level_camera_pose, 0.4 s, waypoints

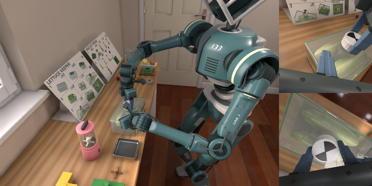R -71 640 810, 0 100 0, 48 0 -88, 58. L -95 650 718, -50 49 72, 82 -1 57, 0. Base. Camera 761, -1 57 82, 100 2 0
R482660453500600500548500412058 L476663430450549572582499557000 B500500500

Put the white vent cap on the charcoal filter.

R482661453501600500476501403055 L476664429451550571582499557000
